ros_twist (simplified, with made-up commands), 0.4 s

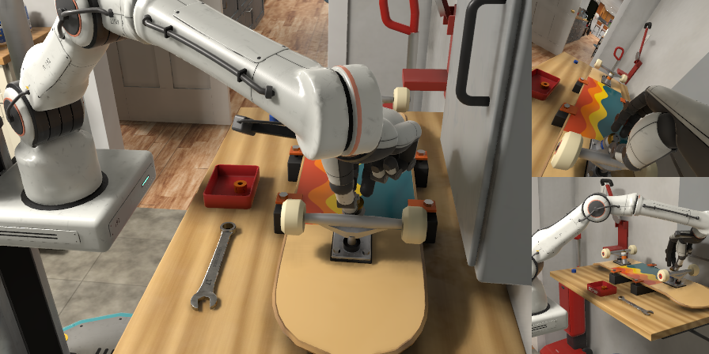R 643 -199 142, 3 26 -96, 26 93 26, 19, tips 22 46 176, 34 86 178, 9 87 178, -14 57 94, -30 56 84. Base. Camera 647 -902 573, -16 85 -50, 99 16 -4

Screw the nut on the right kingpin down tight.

twist: {linear: {x: 0.000, y: -0.001, z: 0.000}, angular: {x: 0.00, y: 0.02, z: -0.03}}
gripper: {position: 0.010}
thumb: {thumb_x: 0.000, thumb_y: 0.011, thumb_z: 0.000}
index: {index_x: 0.000, index_y: -0.012, index_z: 0.000}
middle: {middle_x: 0.000, middle_y: -0.015, middle_z: -0.001}
ring: {ring_x: 0.000, ring_y: 0.000, ring_z: 0.000}
little: {little_x: 0.000, little_y: 0.000, little_z: 0.000}
cmd_vel: {linear: {x: 0.000, y: 0.000}, angular: {z: 0.000}}
